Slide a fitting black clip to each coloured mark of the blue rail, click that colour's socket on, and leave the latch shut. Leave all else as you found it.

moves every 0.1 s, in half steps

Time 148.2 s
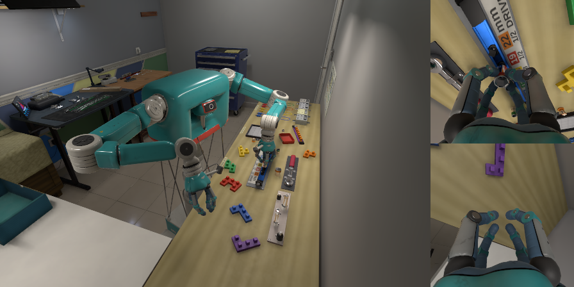C532 R495647384529588463459476412021t500482623i517500623m500517623r482500623e408597393 L564675489500600501400500502020t500515622i516500623m500482622r483500623e588620556

L501502502499492498500i470498479r530498478
L499502503500490500500i470498479r530498479
L499500503500488500500i470498479r530498479
L497502502500488500500i470498479r530498479
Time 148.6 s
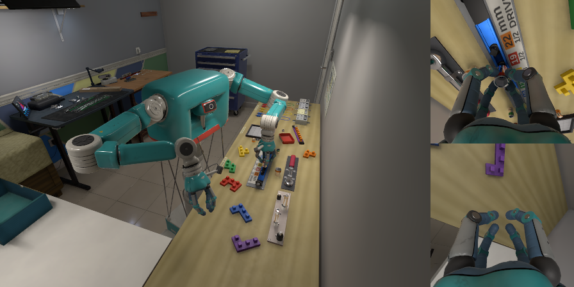C532 R495647384529588463459476412021t500482623i517500623m500517623r482500623e408597393 L564675489501600500400501495019t500515622i516500623m500482622r484500622e588620557

L497502502500488500500i470498479r530498479
L496500501501488502500i470498479r530498479
L497502499501490502500i470498479r530498479
L499502498500490500500i470498479r530498479
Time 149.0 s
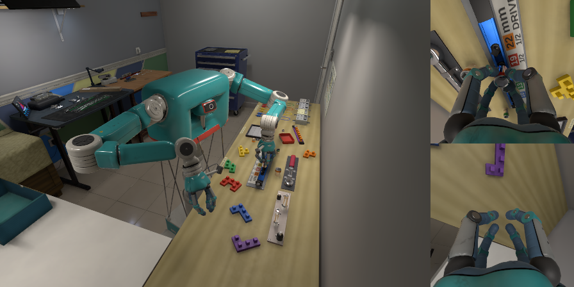C532 R495647384529588463459476412021t500482623i517500623m500517623r482500623e408597393 L563675489500600500401500487019t500515622i516500623m500483622r484500622e588621557

L502500499500488500500i470498479r530498479
L501500502500488500500i470498479r530498479
L502502503500490500500i470498479r530498479
L501502504500490500500i470498479r530498479
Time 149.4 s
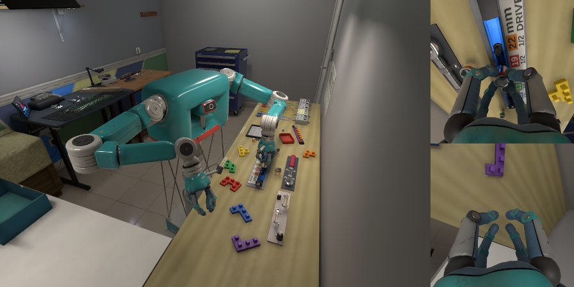C532 R495647384529588463459476412021t500482623i517500623m500517623r482500623e408597393 L564675488500600500402500479019t500515622i516500623m500483622r484500622e588621557

L498502504500488500500i470498479r530498479
L497502502500488500500i470498479r530498479
L498504501500490500500i470498479r530498479
L498504501500494500500i470498479r530498479
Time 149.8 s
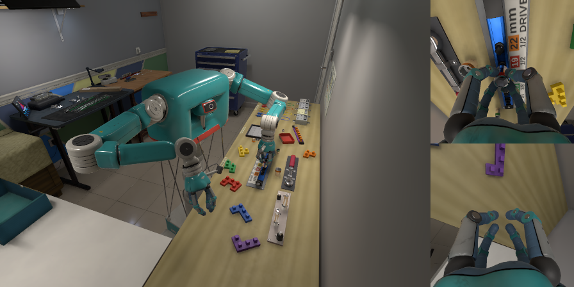C532 R495647384529588463459476412021t500482623i517500623m500517623r482500623e408597393 L564675489500600500404500471019t500515622i516500623m500482622r484500622e587622557

Li470498479r530498479
Li470498479r530498479
L498502501i470498479r530498479
Li470498479r530498479
L500504500500504500500i470498479r530498479
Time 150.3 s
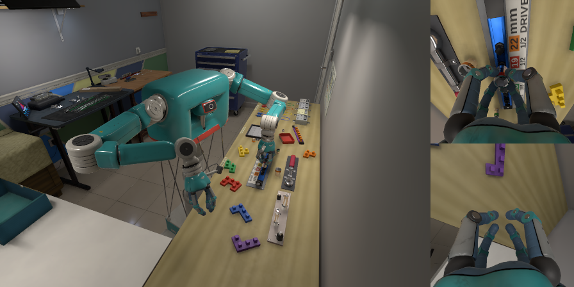C532 R495647384529588463459476412021t500482623i517500623m500517623r482500623e408597393 L564675489500600500404500470019t500515622i516500623m500483622r484500622e587622557

L501504502500510500500i470498479r530498479
L501502504500512500500i470498479r530498479
L499502506502512499500i470498479r530498479
L495502503502510499500i470498479m501529481r530498479
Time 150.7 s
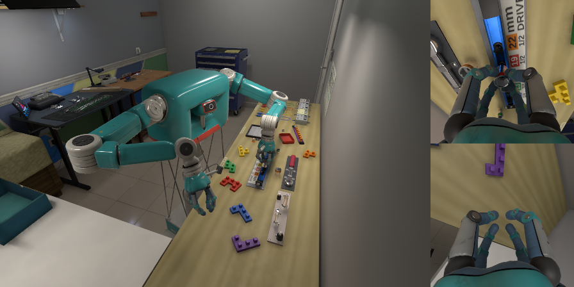C532 R495647384529588463459476412021t500482623i517500623m500517623r482500623e408597393 L564675489501600500402501478019t500515622i516500623m500483622r484500622e588621557

L492502503501510502500i470498479m501529481r530498479
L494502502501508502500i470498479r530498479
L496500501500506500500i470498479r530498479
L496502501500506500500i470498479m501529481r530498479
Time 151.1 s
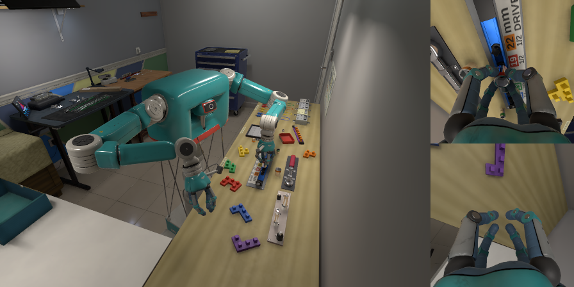C532 R495647384529588463459476412021t500482623i517500623m500517623r482500623e408597393 L563675489500600500401500483019t500515622i516500623m500483622r484500622e588621557

L497502499i470498479m501529481r530498479
L496500498501504502500i470498479m501529481r530498479
L496502498501506502500i470498479m501529481r530498479
L501502497500508500500i470498479m501529481r530498479
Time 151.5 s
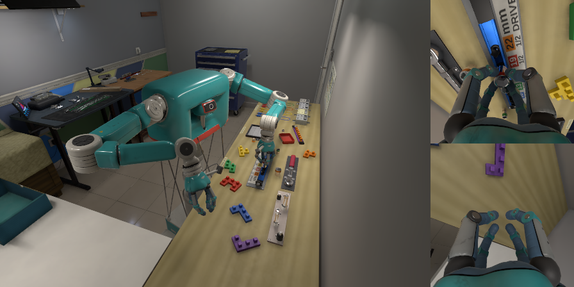C532 R495647384529588463459476412021t500482623i517500623m500517623r482500623e408597393 L563675488500600500401500486019t500516622i516500623m500483622r484500622e588621556

L504500499500510500500i470498479m501529481r530498479
L506500501500510500500t500481489i470498479m501529481r530498479
L505500504500510500500i470498479m501529481r530498479
L502502506500510500500i470498479m501529481r530498479
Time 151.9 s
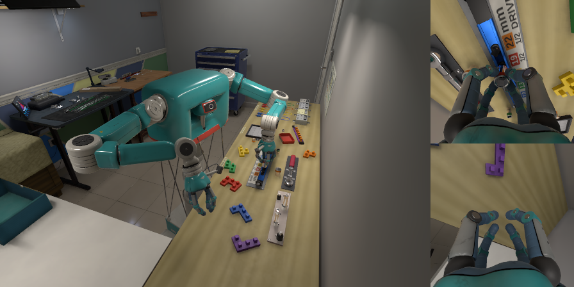C532 R495647384529588463459476412021t500482623i517500623m500517623r482500623e408597393 L564675488500600500400500494019t500516622i516500623m500483622r484500622e588620556

L498502508500512500500i470498479m501529481r530498479
L494500506500512500500i470498479m501529481r530498479
L492502503500512500500i470498479m501529481r530498479
L493502497500512500500i470498479m501529481r530498479
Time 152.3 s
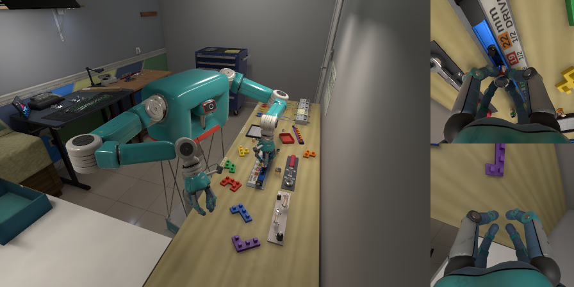C532 R495647384529588463459476412021t500482623i517500623m500517623r482500623e408597393 L563675489500600500400500502019t500515622i516500623m500483622r484500622e588620557

L497500495502510499500i470498479m501529481r530498479
L501500494502510499500i470498479m501529481r530498479
L505500497500512500500i470498479m501529481r530498479
L506502501500512500500i470498479m501529481r530498479
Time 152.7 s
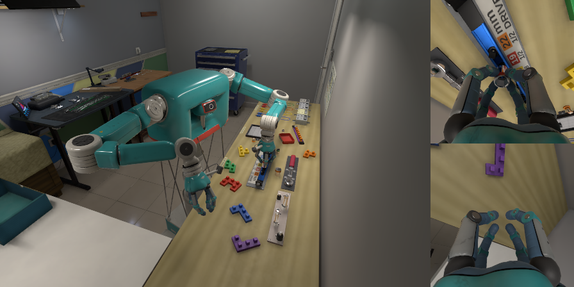C532 R495647384529588463459476412021t500482623i517500623m500517623r482500623e408597393 L563675488501600500401500511019t500516622i516500623m500483622r484500622e588619556

L504502507500510500500i470498479m501529481r530498479
L502502506500510500500i470498479m501529481r530498479
L498502504500510500500i470498479m501529481r530498479
L495502503500508500500i470497479m501529481r530498479
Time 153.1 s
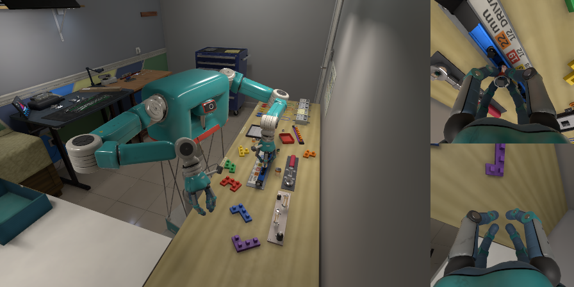C532 R495647384529588463459476412021t500482623i517500623m500517623r482500623e408597393 L564675488501600500402501518019t500515622i516500623m500483622r484500622e588619556

Li470497479m501529481r530498479
Li470497479m501529481r530497478
Li470497479m501529481r530497478
Li470497479m501529481r530497478
L498494501i470497479m501529481r530497479
L499484503501498502500i470497479m501529481r530497479
L501480504500488500500i470497479m501529481r530497479
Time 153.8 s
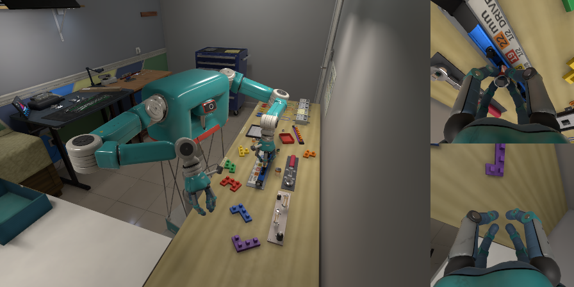C532 R495647384529588463459476412021t500482623i517500623m500517623r482500623e408597393 L563674489500600500402500518019t500516622i516500623m500483622r484500622e589618556

L504482507500476500500i470497479m501529482r530497479
L506488508500474500500i470497479m501529482r530497479
L507492510500474500500i470497479m501529482r530497479
L506496508500480500500i470497479m501529481r530497479
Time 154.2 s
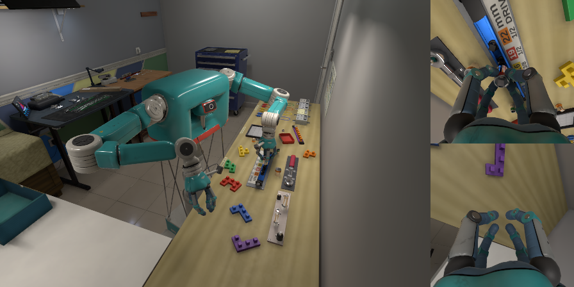C532 R495647384529588463459476412021t500482623i517500623m500517623r482500623e408597393 L565672490500600500400500499020t500516622i516500623m500483622r484500622e589617558

L504498507501486502500i470497479m501529481r530497479
L502498506500492500500i470497479m501529481r530497479
L502498506500496500500i470497479m501529481r530497479
Li470497479m501529481r530497479
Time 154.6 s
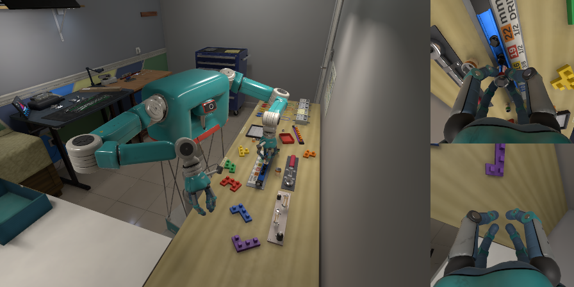C532 R495647384529588463459476412021t500482623i517500623m500517623r482500623e408597393 L566672492500600501400500492019t500516622i516500623m500483622r484500622e590618560

Li470497479m501529481r530497479
Li470497479m501529481r530497479
Li470497479m501529481r530497479
L497498499i470497479m501529481r530497479
L494500494499506498500i470497479m501529481r530497479
L492502491499512498500i470497479m501529481r530497479
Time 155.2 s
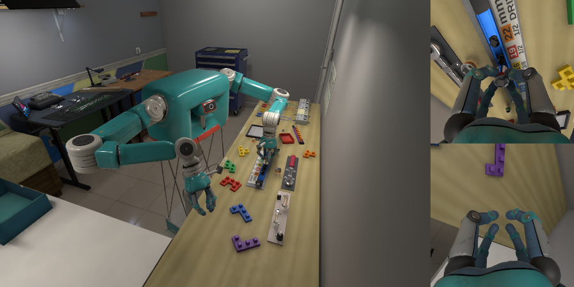C532 R495647384529588463459476412021t500482623i517500623m500517623r482500623e408597393 L565672491500600500400500494019t500516622i516500623m500483622r484500622e589618559

L491504489499514498500i470497479m501529481r530497479
L491506489500514500500i470497479m501529481r530497479
L493508493500508500500i470497479m501529481r530497479
L495510496500504500500i470497479m501529481r530497479
